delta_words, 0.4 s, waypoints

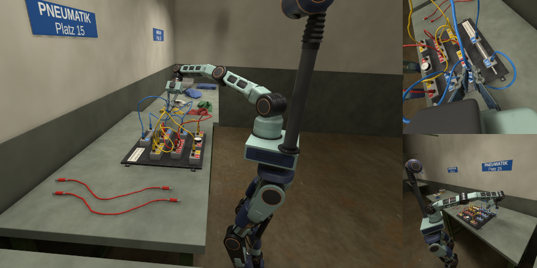R -189 388 1344, -18 76 -63, -96 1 29, 11. Base. Camera 1445, 2 38 93, 100 -4 0

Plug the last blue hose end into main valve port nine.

R left 1 down 57 near 3 tipaway 1 close 10 B500500500
